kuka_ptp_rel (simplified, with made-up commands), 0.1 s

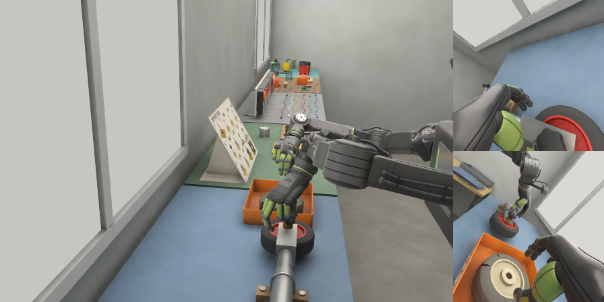R joints 48 62 -32 72 126 -84 -74, 490 -348 128, 11 41 -91, 23 88 42, 59, tips 15 10 124, 23 84 125, 7 84 125, -10 40 66, -21 39 60. L joints 102 5 -103 90 73 -101 127, 492 5 117, 0 0 -100, -71 -70 0, 58, tips 8 -7 124, 24 -80 125, 6 -80 125, -10 -41 66, -21 -39 60. Torso joints 397. Base. Camera 451 1068 652, 16 -94 -30, -98 -18 1

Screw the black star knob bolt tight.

R: PTP_REL {A1 -0.06, A2 0.05, A3 0.04, A4 -0.06, A5 0.07, A6 -0.05, A7 -0.10}
L: PTP_REL {A1 -0.43, A2 -2.05, A3 0.14, A4 -3.10, A5 -0.17, A6 0.14, A7 -1.02}
L: GRIP(49.4)
L: SET_thumb({thumb_x 1.2, thumb_y -2.0, thumb_z 0.6})
